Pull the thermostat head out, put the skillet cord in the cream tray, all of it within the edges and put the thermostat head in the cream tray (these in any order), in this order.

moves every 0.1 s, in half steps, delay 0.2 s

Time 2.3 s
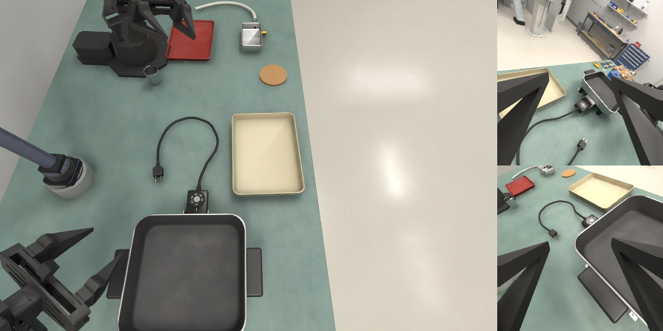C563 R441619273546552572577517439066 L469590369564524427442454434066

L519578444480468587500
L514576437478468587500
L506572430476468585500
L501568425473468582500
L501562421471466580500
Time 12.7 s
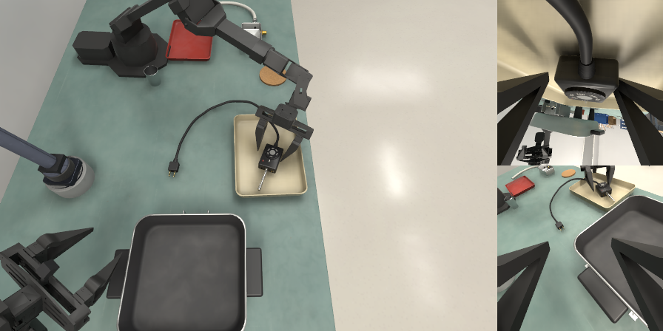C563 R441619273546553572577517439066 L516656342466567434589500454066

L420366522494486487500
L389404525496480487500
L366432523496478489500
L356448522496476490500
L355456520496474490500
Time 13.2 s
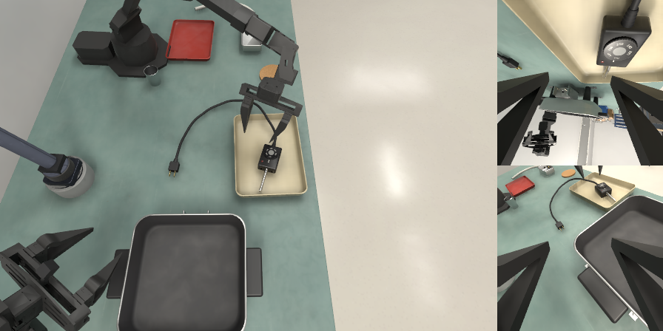C563 R441619273546553572577517439066 L505640346472568433592500461066

L355464520499474492474
L355476517499476492500
L356490514497478492500
L365512515497480492500
L377530517497482492500
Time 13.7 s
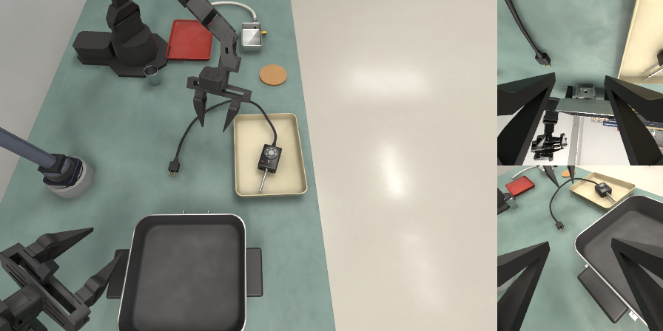C563 R441619273546553572577517439066 L477639350483570431597499476048

L397536517497484494500
L419534514497486494500
L449516509497488494500
hold
L490486500
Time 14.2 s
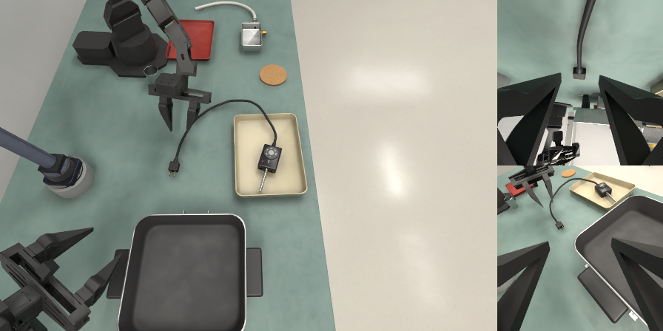C563 R441619273546553572577517439066 L456649353492571430599498487040

hold
L501480494
L504494487495502495500
L507510479
L509526468495504497500
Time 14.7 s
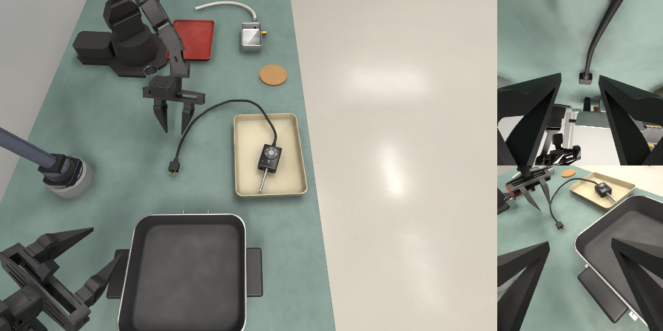C563 R441619273546553572577517439066 L454651354494571430599498489040

L511538460496504499500
L513538455496504499500
L511532460498504498500
L509526470
L505520483
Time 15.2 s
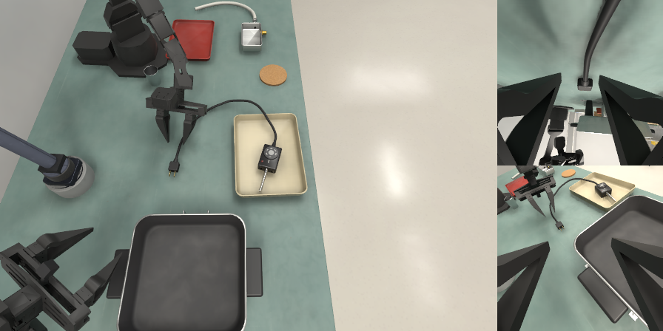C563 R441619273546553572577517439066 L454657349492570429599496486040

L504512489
hold
hold
L503498493498500498460
hold
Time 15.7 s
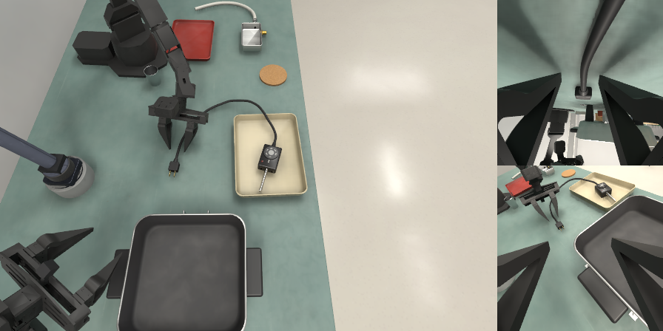C563 R441619273546553572577517439066 L455661346492570429599496485040

hold
hold
hold
hold
hold
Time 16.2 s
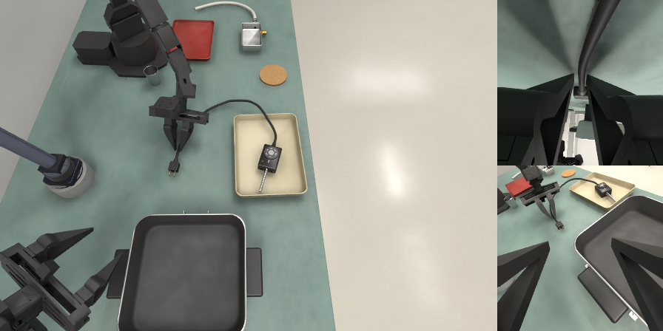C563 R441619273546553572577517439066 L455661346493570429599496485009

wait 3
L501468494
L505438493
L513398492
L524362486495498495500
L541346481490486491500
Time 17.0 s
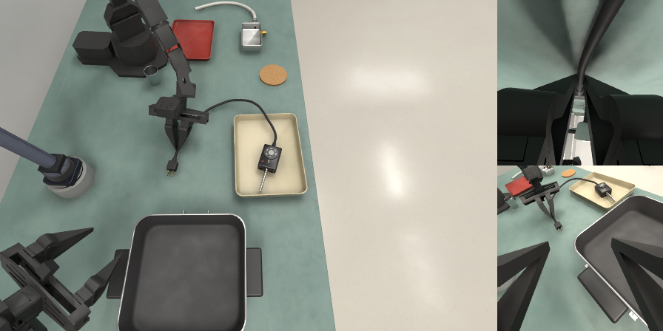C563 R441619273546553572577517439066 L455659347491572431599499486006

L554346481490472491500
L562352481490462491500
L568354484490456491500
L570358482490454490500
L572362480488454490500
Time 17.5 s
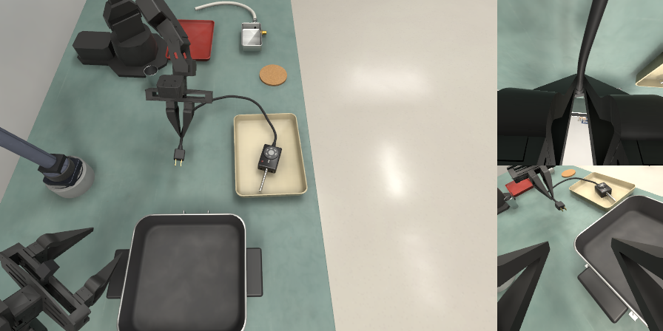C563 R441619273546553572577517439066 L463638345501571430600501502006

L578372479488454490500
L585382477488454490500
L595398476486454490500
L607416472483456493500
L621450469481456495500
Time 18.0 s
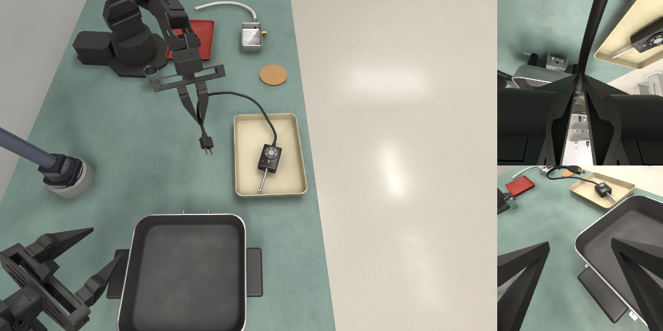C563 R441619273546553572577517439066 L477620342524570432594501534006

L635476471481456497500
L646494473480454499500
L650502475480454499500
L648510477480454499500
L645516480480454499500
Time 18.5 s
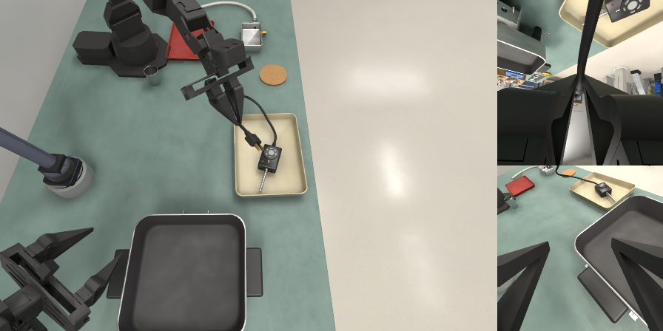C563 R441619273546553572577517439066 L499615337544563435580507560006

L638520479479456497500
L632522480477458496500
L624524479474460490500
L617522482471462487500
L603518485471468485500
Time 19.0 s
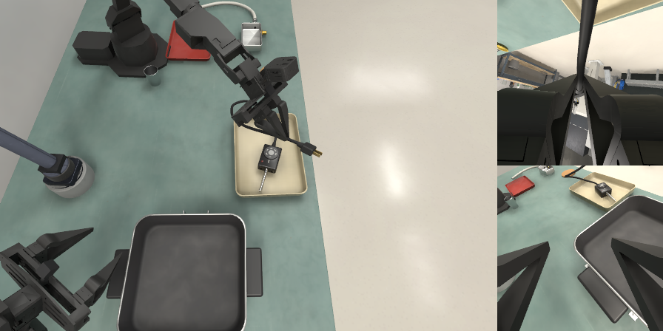C563 R441619273546553572577517439066 L525622333561557444557518580006

L587514485475474484500
L577512487477480484500
L573512486479480483500
L574512483479480481500
L572510482481480481500
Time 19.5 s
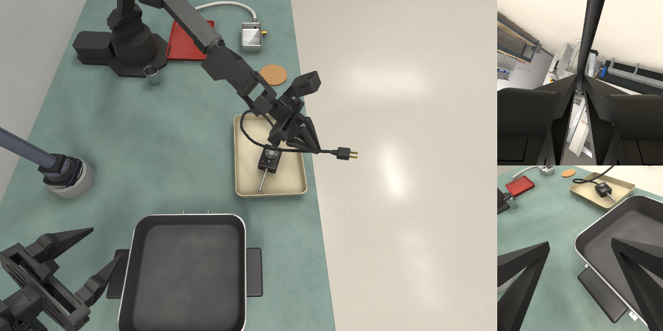C563 R441619273546553572577517439066 L542631331575544451538532587006

L568508484483480481500
L555502489487484484500
hold
L520480497495494493500
hold
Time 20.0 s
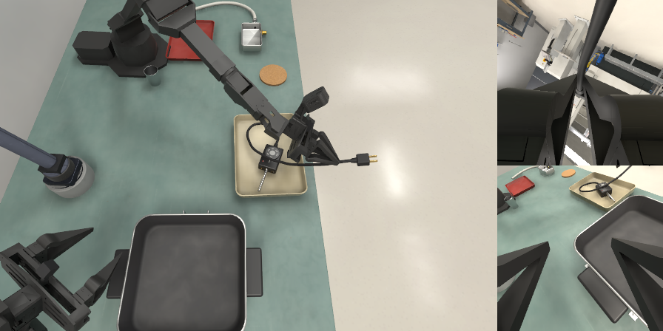C563 R441619273546553572577517439066 L554637329584533457529540587006

L508472499
hold
L506474497497500494500
hold
hold
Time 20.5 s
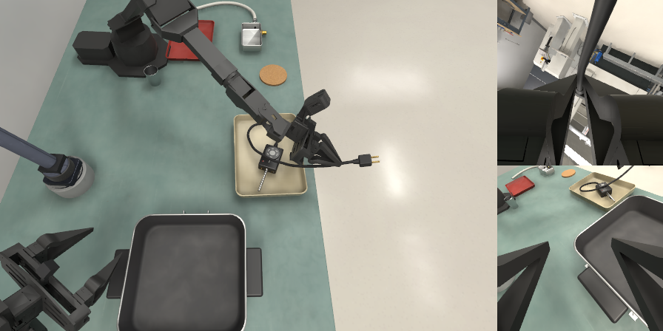C563 R441619273546553572577517439066 L555638328585532458527541587006

L487470496498498498500
L463464494499496504500
L432460491500492510500
L405440490498490514500
L393422492494488513500
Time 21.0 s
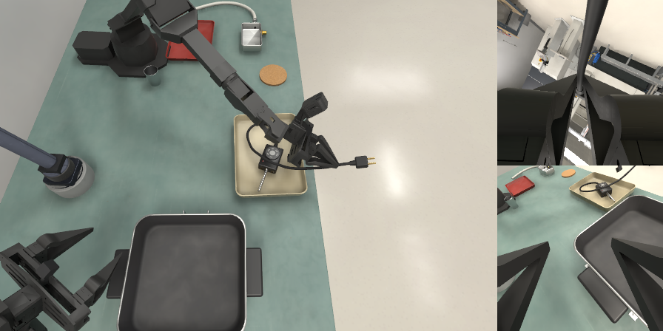C563 R441619273546553572577517439066 L554640329585534459526540588006

L388426497492488515500
L388442499493488517500
L389454501495488517500
L408462495493484521500
L434466491492480526500
